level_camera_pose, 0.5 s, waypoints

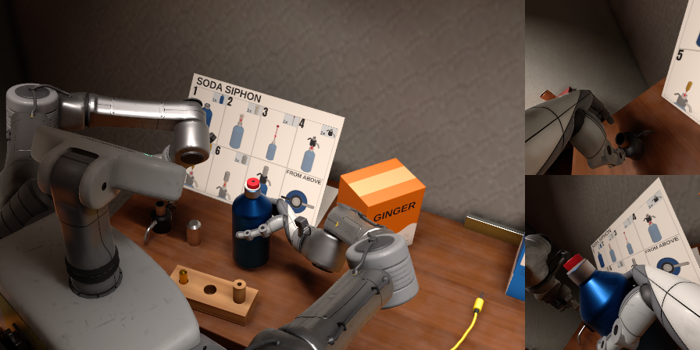R -8 1087 1150, -95 26 16, 17 -1 99, 77, tips 10 -1 133, 25 94 136, 8 91 137, -10 95 132. L -214 1104 1243, 0 100 0, 89 0 -45, 31, tips 13 -18 134, 17 -84 136, 7 -47 80, -11 -44 71. Base. Camera 1212, 2 64 77, 100 -3 0
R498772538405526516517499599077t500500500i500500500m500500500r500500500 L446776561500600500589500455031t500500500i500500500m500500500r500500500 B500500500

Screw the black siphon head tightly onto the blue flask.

R498772537405527516516500599062t491531498i499481500m499475494r500494500 L446778561500600500589500455033t500501500i500498500m500500502
